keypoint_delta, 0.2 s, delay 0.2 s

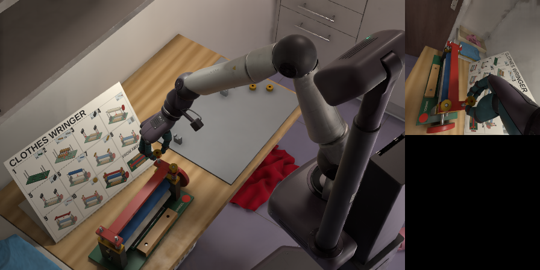R -128 1329 999, 0 100 0, -89 0 -46, 17, tips 15 31 124, 24 62 126, 6 63 125, -10 43 56, -22 42 51. Base. Camera 1534, 0 78 63, 100 0 0

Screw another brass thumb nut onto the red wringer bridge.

R502500500485500493513500508t501518494i498489496m500492497r500500500l500500500 B500500500
